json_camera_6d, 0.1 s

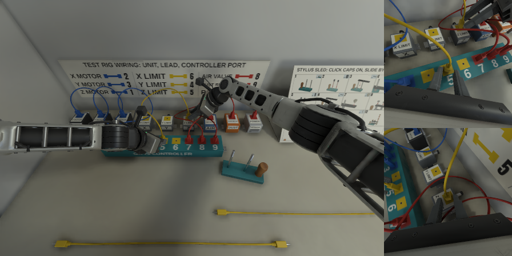R 1 -58 672, -62 39 68, 26 -72 64, 26. L -120 44 576, 33 9 94, 86 38 -34, 26. Base. Head 0 48. Camera 531, 0 -67 -74
{"right": {"position": [0.001, -0.058, 0.672], "rotation": [-0.740, -0.576, -0.347, 0.260, -0.721, 0.642], "gripper": 0.026}, "left": {"position": [-0.120, 0.044, 0.576], "rotation": [0.388, -0.921, -0.043, 0.861, 0.379, -0.340], "gripper": 0.026}, "base": [0.000, 0.000, 0.000], "head": [-0.001, 0.839]}

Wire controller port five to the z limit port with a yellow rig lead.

{"right": {"position": [0.013, -0.079, 0.637], "rotation": [-0.739, -0.577, -0.348, 0.260, -0.720, 0.643], "gripper": 0.026}, "left": {"position": [-0.126, 0.034, 0.534], "rotation": [0.388, -0.920, -0.045, 0.861, 0.380, -0.339], "gripper": 0.026}, "base": [0.000, 0.000, 0.000], "head": [-0.001, 0.839]}
